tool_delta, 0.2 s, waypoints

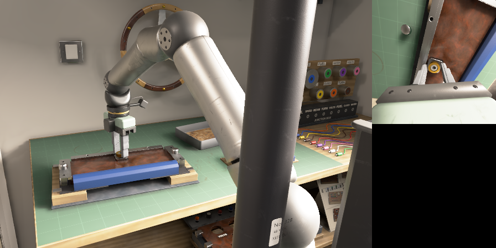R -199 409 912, 0 100 0, 69 0 -72, 37. Base. Camera 1333, 1 32 95, 100 -2 0

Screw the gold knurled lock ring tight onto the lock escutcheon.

R500500500500500452500 B500500500
